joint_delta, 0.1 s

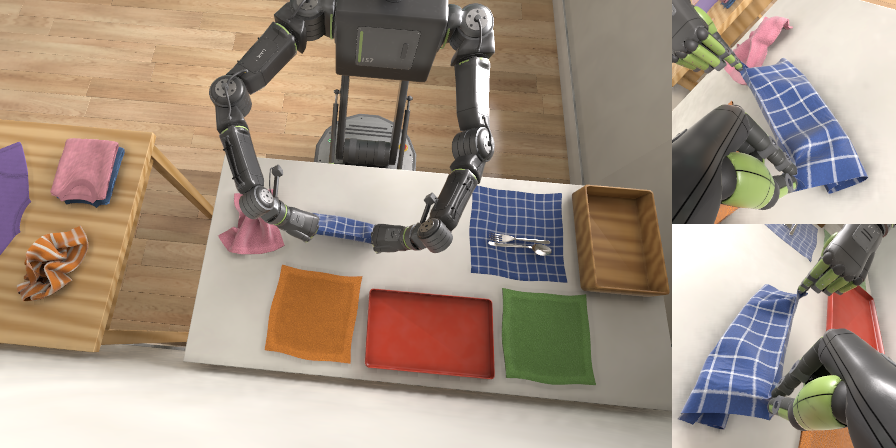R joints 86 36 -88 62 121 -69 -64, 581 -172 101, 0 1 -100, 12 99 1, 0, tips 14 39 125, 17 51 126, 6 45 63, -10 43 55, -22 41 51. L joints 72 10 -49 45 84 -89 -69, 589 50 86, 0 1 -100, 12 99 1, 0, tips 11 -40 125, 17 -51 126, 6 -45 63, -10 -43 56, -22 -42 51. Torso joints 367. Base. Camera 869 -60 1125, -29 -3 -96, -10 99 0

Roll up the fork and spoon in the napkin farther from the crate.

R489476503452499494475500t505536482i507466481m500500500r500500500l501500501 L512478496442493509466500t508466483i506532482m500500500r500500500l500500500 B500500500
